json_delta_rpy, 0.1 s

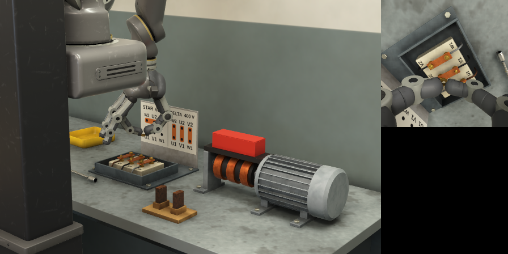R 455 219 123, 1 6 -100, -83 56 3, 2, tips 0 -15 158, 30 100 173, 0 11 161, -30 100 174. Base. Camera -714 -910 573, 74 62 -26, 64 -77 1

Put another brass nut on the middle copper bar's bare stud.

{"arm": {"position": {"x": -3.4, "y": 10.0, "z": -14.8}, "grip": 0.00}}
